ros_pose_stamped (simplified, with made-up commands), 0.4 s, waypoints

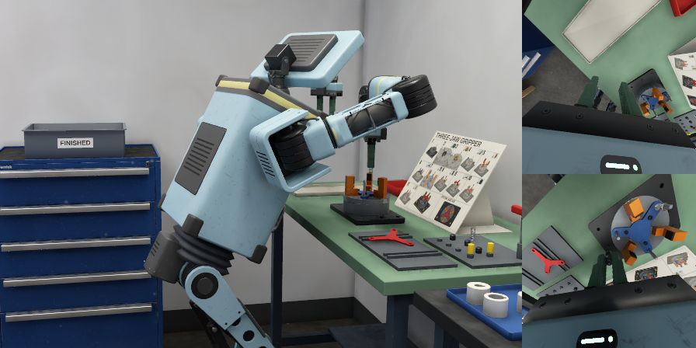R 417 -33 188, 0 0 -100, 46 89 0, 12. L 455 359 306, 0 0 -100, 49 -87 0, 38. Base. Camera -629 -1768 487, 36 92 -17, 93 -36 1
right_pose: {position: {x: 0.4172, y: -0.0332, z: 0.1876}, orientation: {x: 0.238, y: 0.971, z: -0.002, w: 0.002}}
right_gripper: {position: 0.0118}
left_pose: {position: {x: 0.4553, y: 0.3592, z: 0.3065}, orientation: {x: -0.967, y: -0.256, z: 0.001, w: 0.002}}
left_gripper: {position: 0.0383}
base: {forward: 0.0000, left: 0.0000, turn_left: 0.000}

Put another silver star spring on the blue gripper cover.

right_pose: {position: {x: 0.4150, y: -0.0054, z: 0.1795}, orientation: {x: 0.201, y: 0.980, z: 0.000, w: 0.003}}
right_gripper: {position: 0.0071}
left_pose: {position: {x: 0.4553, y: 0.3591, z: 0.3065}, orientation: {x: -0.967, y: -0.256, z: 0.001, w: 0.001}}
base: {forward: -0.0001, left: 0.0001, turn_left: 0.000}
